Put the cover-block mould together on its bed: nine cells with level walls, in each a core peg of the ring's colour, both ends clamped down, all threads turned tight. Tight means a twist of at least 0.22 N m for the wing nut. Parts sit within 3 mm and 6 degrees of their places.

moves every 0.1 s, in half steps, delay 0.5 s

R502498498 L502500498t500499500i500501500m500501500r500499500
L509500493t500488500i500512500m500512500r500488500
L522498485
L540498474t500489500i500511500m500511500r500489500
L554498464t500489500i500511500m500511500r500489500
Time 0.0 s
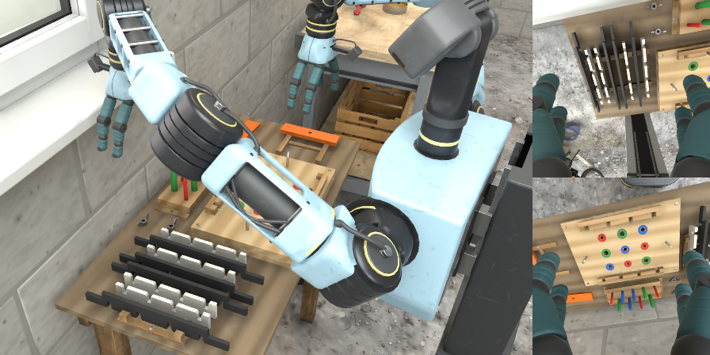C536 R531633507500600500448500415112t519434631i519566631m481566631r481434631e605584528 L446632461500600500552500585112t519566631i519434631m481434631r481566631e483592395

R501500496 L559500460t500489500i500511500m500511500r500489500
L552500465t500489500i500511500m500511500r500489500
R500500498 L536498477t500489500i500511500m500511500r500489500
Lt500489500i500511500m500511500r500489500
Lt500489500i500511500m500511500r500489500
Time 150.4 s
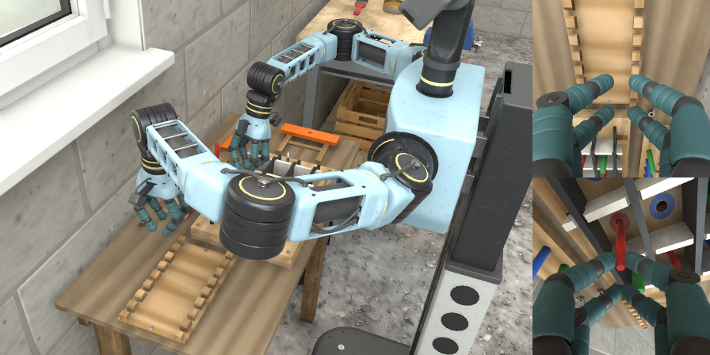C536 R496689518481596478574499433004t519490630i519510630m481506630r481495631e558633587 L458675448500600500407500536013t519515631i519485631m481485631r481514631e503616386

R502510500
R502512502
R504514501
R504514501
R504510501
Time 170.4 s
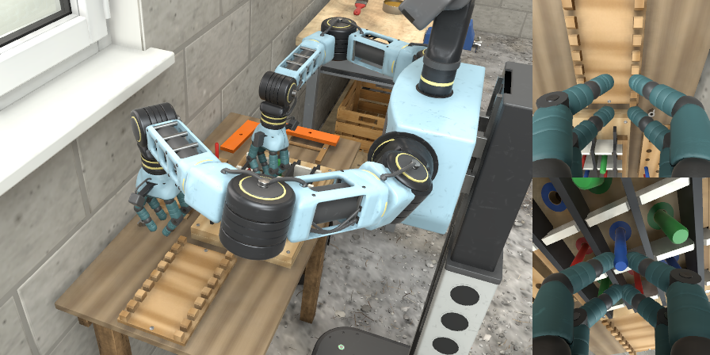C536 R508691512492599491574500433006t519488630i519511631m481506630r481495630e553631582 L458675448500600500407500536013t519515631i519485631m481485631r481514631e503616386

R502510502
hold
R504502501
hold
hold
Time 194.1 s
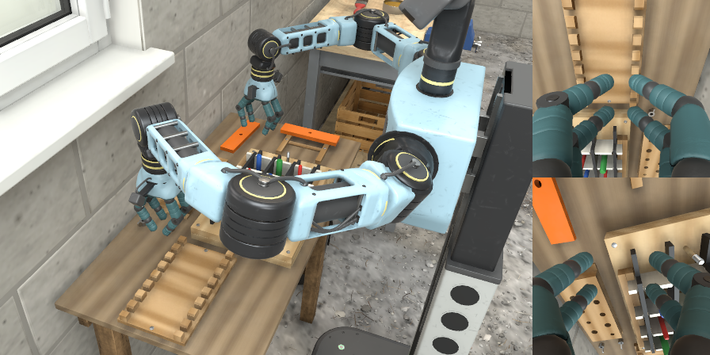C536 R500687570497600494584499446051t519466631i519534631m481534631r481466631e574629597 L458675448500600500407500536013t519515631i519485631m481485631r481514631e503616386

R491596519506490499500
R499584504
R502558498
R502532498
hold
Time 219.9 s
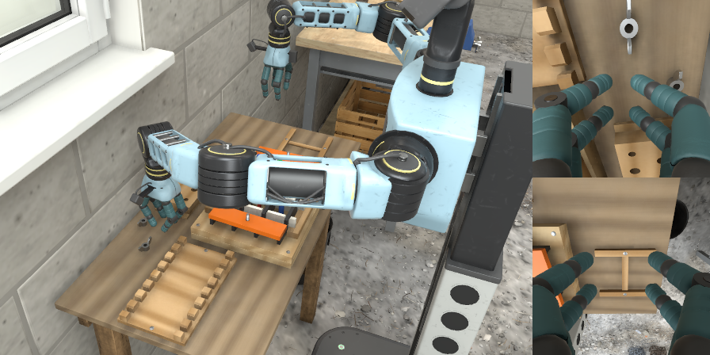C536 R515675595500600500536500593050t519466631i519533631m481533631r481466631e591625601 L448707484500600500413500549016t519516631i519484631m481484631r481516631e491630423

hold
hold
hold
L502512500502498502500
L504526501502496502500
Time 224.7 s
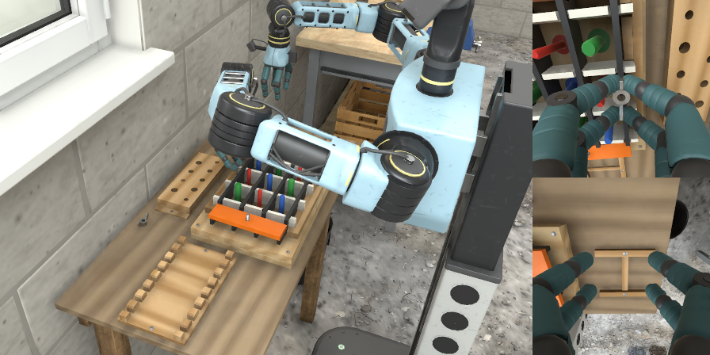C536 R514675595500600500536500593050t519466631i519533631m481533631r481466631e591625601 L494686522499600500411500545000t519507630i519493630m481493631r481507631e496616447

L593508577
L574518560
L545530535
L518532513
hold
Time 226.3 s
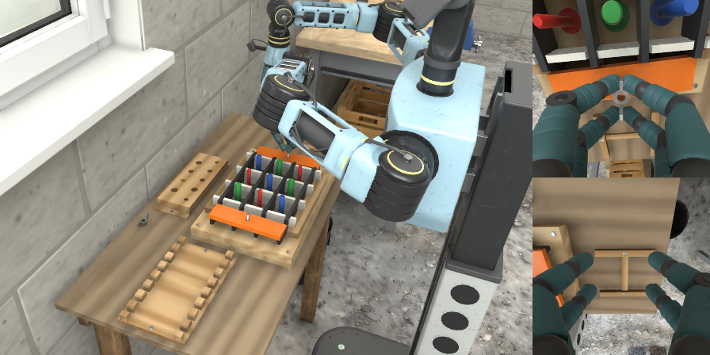C536 R514675595500600500536500593050t519466631i519533631m481533631r481466631e591625601 L524692549500600500411500546000t519507630i519493630m481493631r481507631e513622474

L501504496500540500500
L500506498500542500500
L500508498500542500500t500488495m500523487
L500508498500542500500
L501508496500540500500
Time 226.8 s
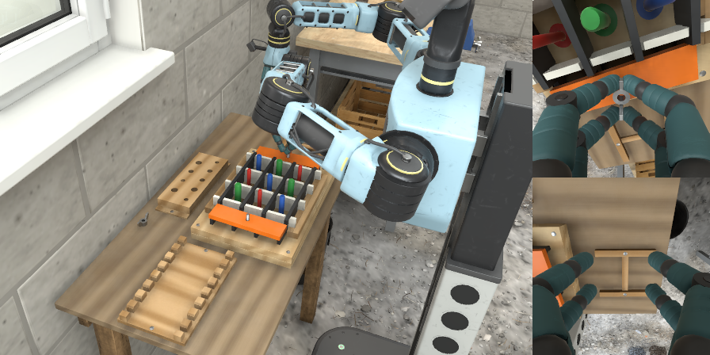C536 R514675595500600500536500593050t519466631i519533631m481533631r481466631e591625601 L524693549500600500426500567000t519507630i519493630m481493631r481507631e513624474

L503508496500538500500
L501506496500528500500
hold
hold
hold
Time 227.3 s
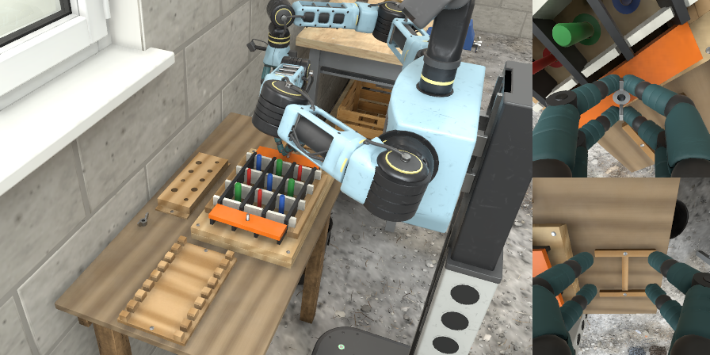C536 R514675595500600500536500593050t519466631i519533631m481533631r481466631e591625601 L524695549500600500449500586000t519507630i519493630m481493631r481507631e513625474

hold
L501500496502544500500
L501500496502588500500
L501500496500622500500
L501500496500634500500
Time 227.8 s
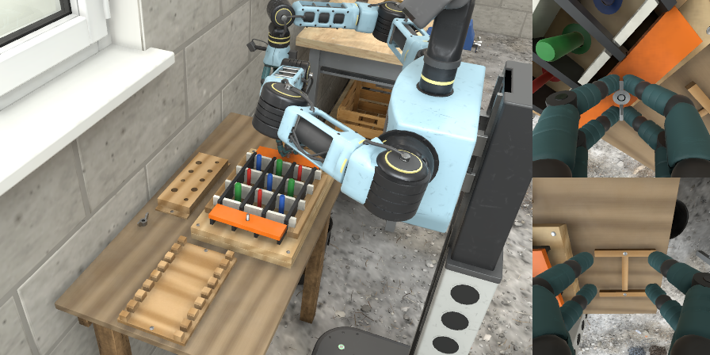C536 R515675595500600500536500593050t519466631i519533631m481533631r481466631e591625601 L524696549500600499463501593000t519507630i519493630m481493631r481508631e513626474

L500500498500638500500
L501500496500638500500
L501500496500638500500
L501500496500630500500
L501500496502594500500
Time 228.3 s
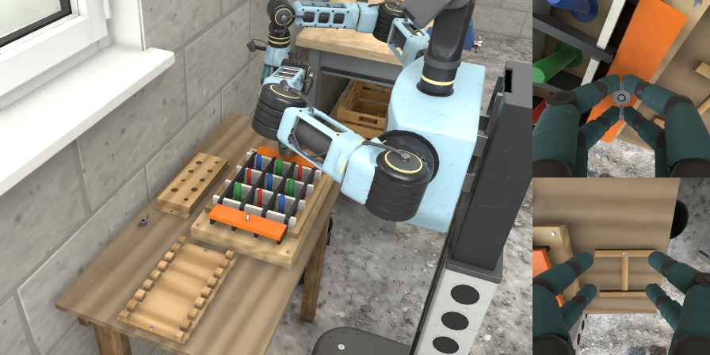C536 R515675595500600500536500593050t519466631i519533631m481533631r481466631e591625601 L524696549500600500510500599000t519507630i519493630m481493631r481508631e513627474

hold
L501500496500520500500
hold
hold
hold
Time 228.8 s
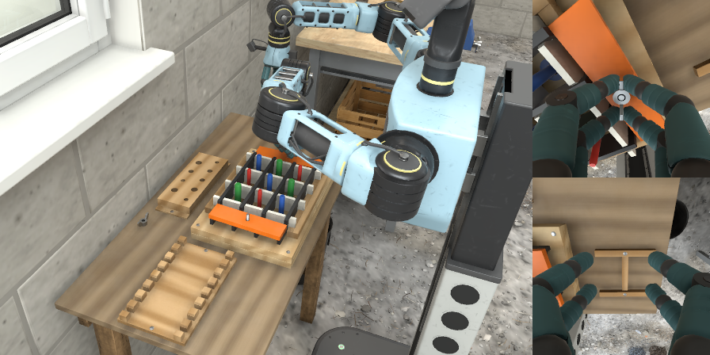C536 R515675595500600500536500593050t519466631i519533631m481533631r481466631e591625601 L524696549500600499588500548000t519507630i519493630m481493631r481508631e512628474

hold
Lt500494498i500511495m500512495r500488495
Lt500499500i500499500m500499500r500499500
Lt500502500i500498500m500498500r500502500
Lt500504500i500496500m500496500r500504500
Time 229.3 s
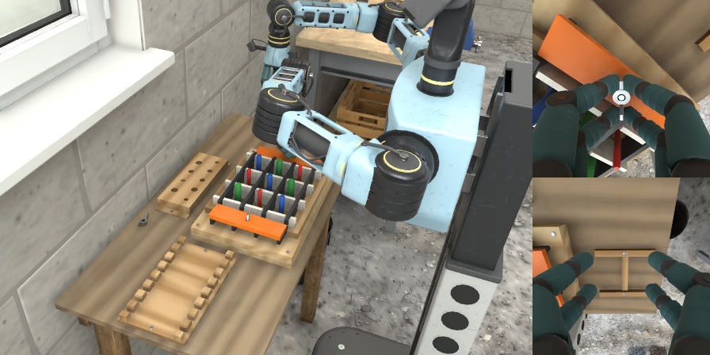C536 R515675595500600500536500593050t519466631i519533631m481533631r481466631e591625601 L524696549500600499594500534000t519508631i519491631m481492631r481509632e512629474

Lt500507500i500494500m500493500r500507500
Lt500507500i500494500m500493500r500507499
Lt500504500r500504500
Lm500498500
L502498498
hold
L502490498
L503478496
L509466495
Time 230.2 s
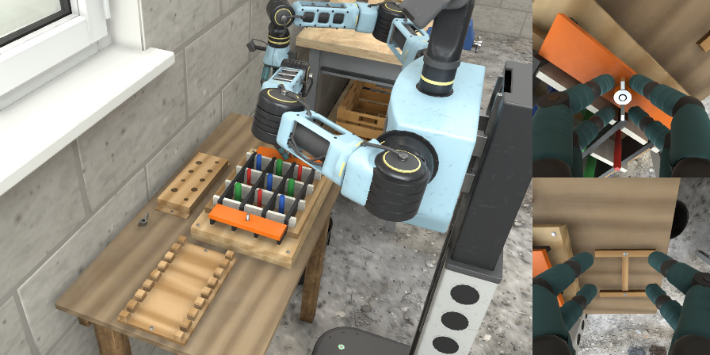C536 R514675595500600500536500593050t519466631i519533631m481533631r481466631e591625601 L524696549500600499594500534015t519516631i519485631m481485631r481516631e512629474

L519460493
L529464492502500500500
L533478493
L527490494
L517496495
hold
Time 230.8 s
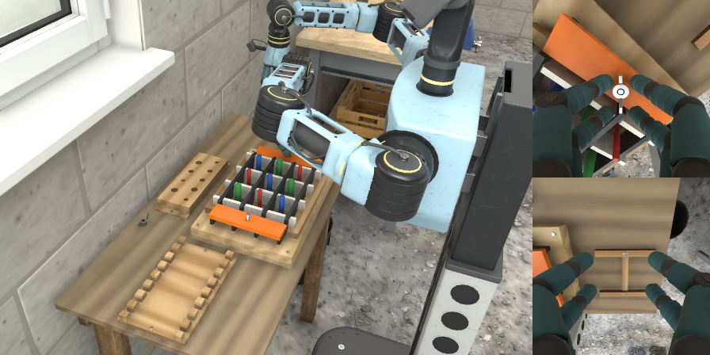C536 R514675595500600500536500593050t519466631i519533631m481533631r481466631e591625601 L525692548500600500594500534015t519516631i519484631m481485631r481516631e512626473

hold
hold
hold
Lt500492501i500502502m500501502r500499502
Lt500477500i500497506m500500506r500500505
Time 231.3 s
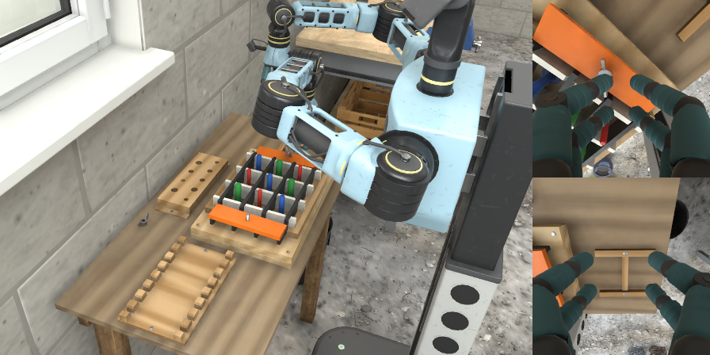C536 R514675595500600500536500593050t519466631i519533631m481533631r481466631e591625601 L529689548500600500594500534015t519516631i519484631m481485631r481516631e512625473

Lt500460493i500500508m500502508r500497507
Lt500455484i500505506m500504506r500498506
Lt500470487i500507504m500505503r500494504
Lt500480488i500512501
Lt500487490i500510500m500504500r500496500
Lt498493494i500515497m500503498r500496497
Lt491500497i500518490m500504490r500498490
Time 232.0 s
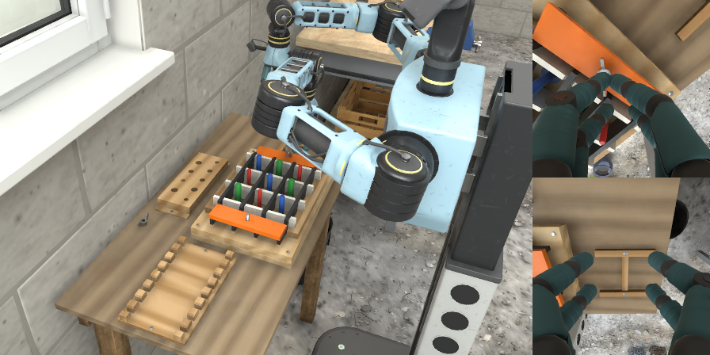C536 R514675595500600500536500593050t519466631i519533631m481533631r481466631e591625601 L529689548500600500594500535000t519486631i519477639m481485639r481515638e512625473

Lt488512501i500516476m500499477r500501477
Lt486515501i500512467m500496470r500501470
Lt492513501m500494474r500505474
Lt497508501i500502484
Lt497504500i500498495
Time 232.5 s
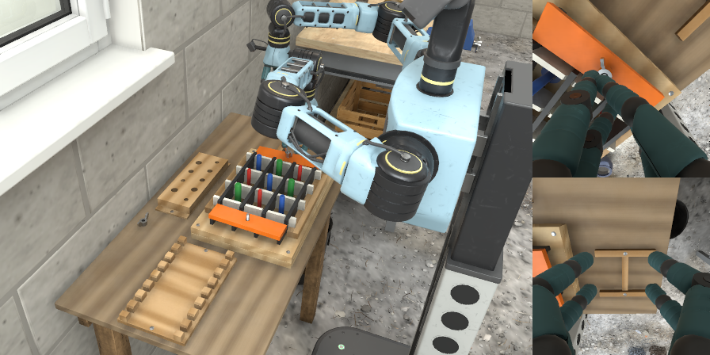C536 R514675595500600500536500593050t519466631i519533631m481533631r481466631e591625601 L529689548500600500594500535000t517484630i519473640m481492638r481508637e512625473

Lt497501500i500499497m500499497r500502497
L502500498i500501497
L502510498502492498500t499499500i500502496m500500499
L503520496505486497500t499500500
L503528496505482497500
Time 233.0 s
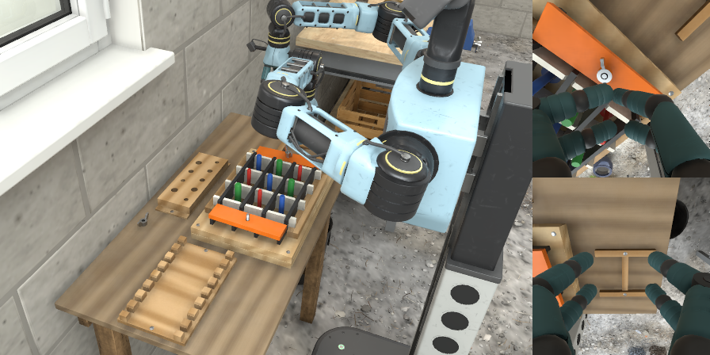C536 R514675595500600500536500593050t519466631i519533631m481533631r481466631e591625601 L529689548500600500594500535000t504499631i519485610m481488607r481512607e512625473

L501532496505480497500t499501501i500501499
L501528496507480497500
L501522494507478497500
L497514479500478500500
L487506464496478501500
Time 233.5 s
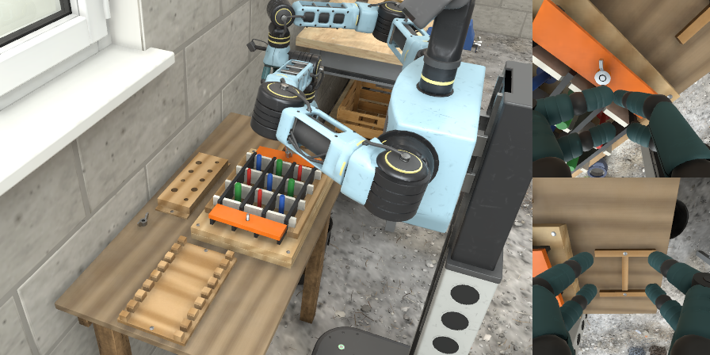C536 R514675595500600500536500593050t519466631i519533631m481533631r481466631e591625601 L530692548501600502592498540000t502499631i519487606m481488606r481513606e511626473

L471502463491480503500
L458500473493480503500
L450500496496480501500
L451498517500478500500t500498499
L464498537504478499500t500497499
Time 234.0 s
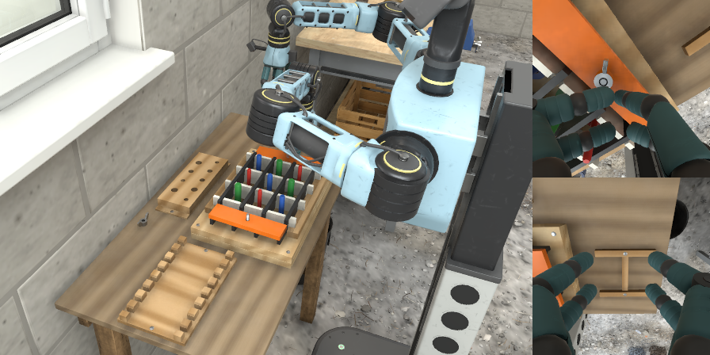C536 R515675595500600500536500593050t519466631i519533631m481533631r481466631e591625601 L529696545502600504584497554000t501500632i519487606m481487606r481513606e509627470

L483500548507478497500t500496499
L505500549509478495500
L530500545511480496500
L549500526509480497500t500501500
L558500505506480499500
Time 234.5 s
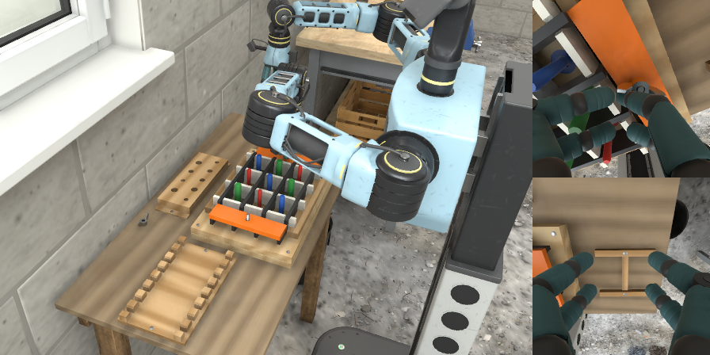C536 R515675595500600500536500593050t519466631i519533631m481533631r481466631e591625601 L520696545501600501575498566000t501501633i519487606m481487606r481513606e508628470

L554498480500480500500
L543498460496480499500t499505502
L520498446492478501500t499504501e481478479
L499500443490478502500t499503501e479480477
L473500451490478502500
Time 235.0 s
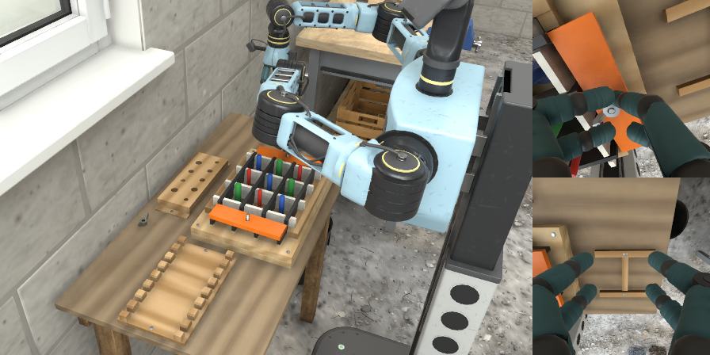C536 R514675595500600500536500593050t519466631i519533631m481533631r481466631e591625601 L525697553503600507564493577000t502495631i519487606m481487606r481513606e513629474

L456500467491480503500
L447500490494480501500t500497499
L448500512498478500500
L459500532502478498500
L475500545507478497500t500496498
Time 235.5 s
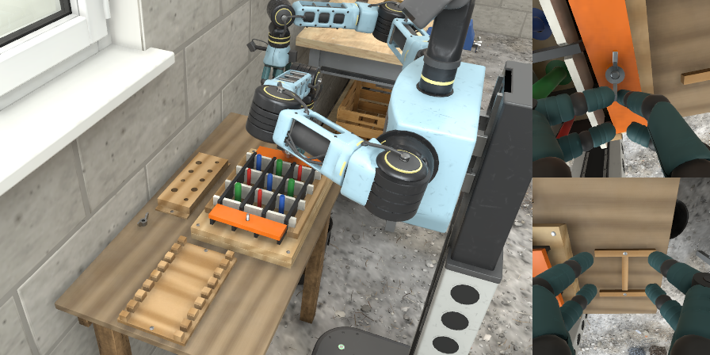C536 R515675595500600500536500593050t519466631i519533631m481533631r481466631e591625601 L529697545501600503551497586000t501503634i519487606m481487606r481513606e509626470

L500500551511480496500
L525500546511480496500
L546498531509480497500
L555498512507480497500
L542498500504486499500
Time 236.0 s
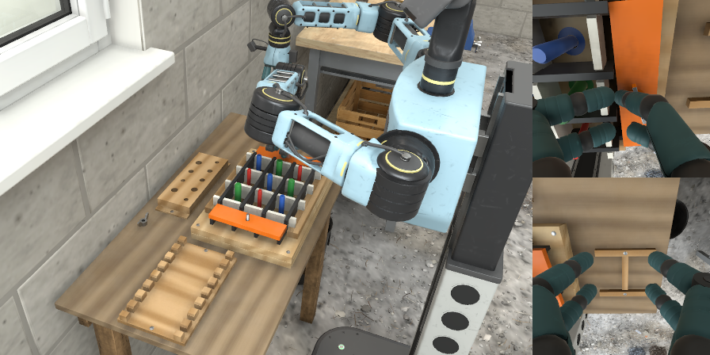C536 R515675595500600500536500593050t519466631i519533631m481533631r481466631e591625601 L519697547501600502538498593000t501498632i519487606m481487606r481513606e510627471

Lt499503501
Lt499502501
Lt499502501
L503500496
hold
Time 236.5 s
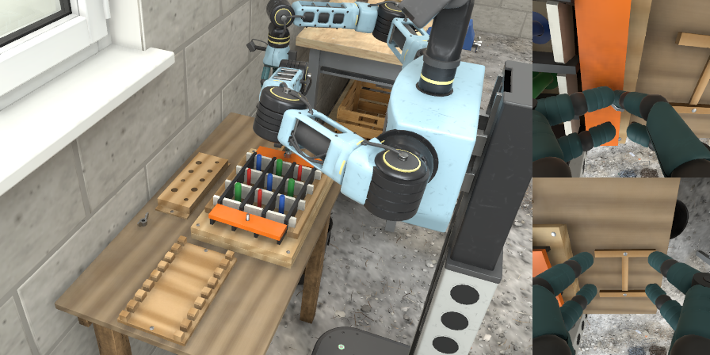C536 R514675595500600500536500593050t519466631i519533631m481533631r481466631e591625601 L526697554503600507524492597000t502498631i519487606m481487606r481513606e513628475

L508498489500496500500
L518498472498488500500
L521498457494484501500
L510500445491480503500
L492500446490480502500
L468498455490478502500t500498499
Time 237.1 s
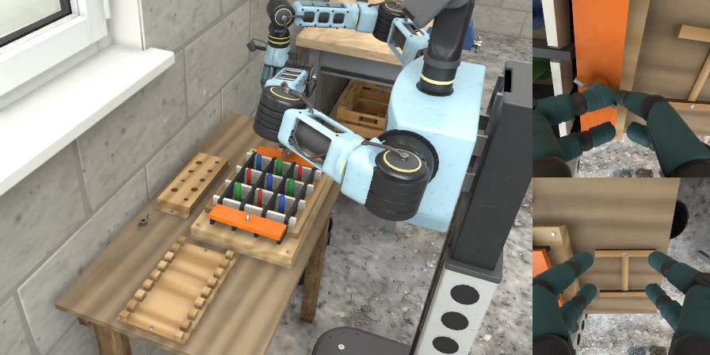C536 R514675595500600500536500593050t519466631i519533631m481533631r481466631e591625601 L528697553503600508523492597000t501501633i519487606m481487606r481513606e513628474

L454498473491480503500
L446500496494480501500t500497498
L449500518498478500500t500495498
L460500536504478499500t500495498
L483502548509478497500t500498499
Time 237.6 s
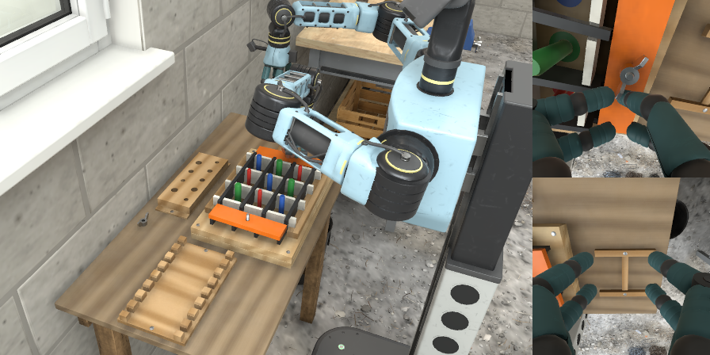C536 R515675595500600500536500593050t519466631i519533631m481533631r481466631e591625601 L528697544501600503510497599000t501503634i519487606m481487606r481513606e509625470

L508500552511480496500
L532500541511480496500
L549498526509478497500
L556498503505478497500
L556498478500478498500t499503501
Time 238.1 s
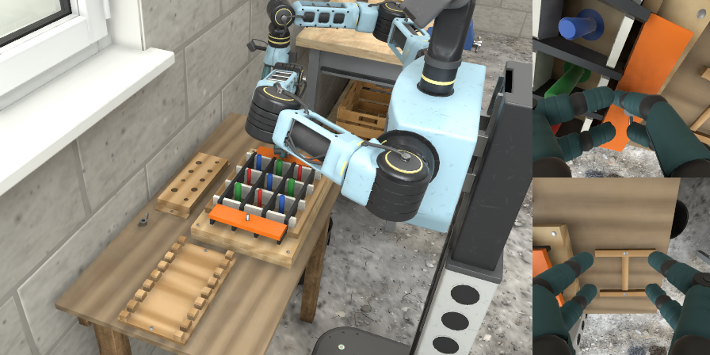C536 R514675595500600500536500593050t519466631i519533631m481533631r481466631e591625601 L519697548501600502494498600000t501496631i519487606m481487606r481513606e510627472

L543500458496480499500
L520500446492480501500t499501500
L494500445490480502500t499501500
R501498496 L473500451490480502500t499500500
L456500469491478503500
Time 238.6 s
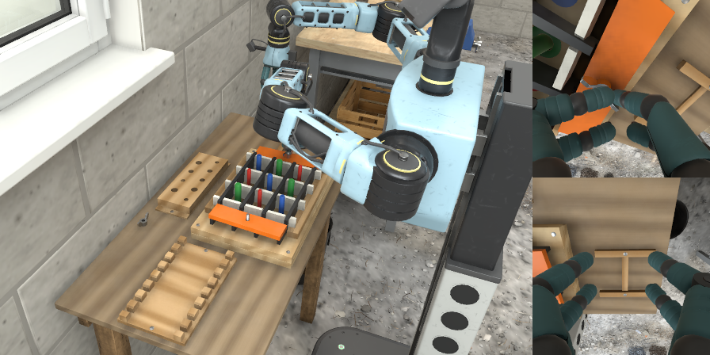C536 R514675595500600500536500593050t519466631i519533631m481533631r481466631e591625601 L527697553503600507479494597000t502499632i519487606m481487606r481513606e513627474

L445500488494478501500
L448500512498478500500t499496499
L457500532504478499500t499498499
L477500547507480497500
L502500553509480497500
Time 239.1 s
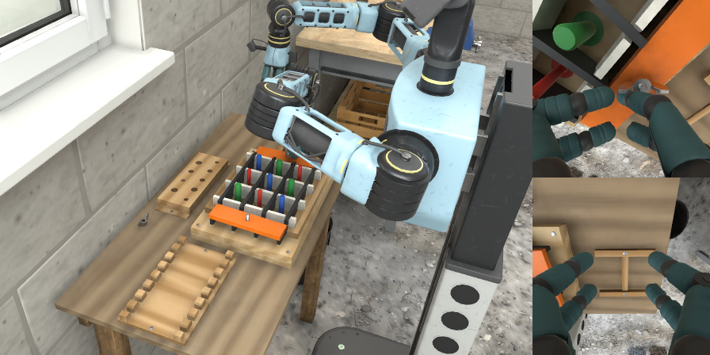C536 R515675595500600500536500593050t519466631i519533631m481533631r481466631e591625601 L527697544501600502465499594000t501504634i519487606m481487606r481513606e509624470

L526498542510480498500
L545498525510478498500
L543496509507478497500t499503501
L528490500505480497500t499502500
L510480500502480498500
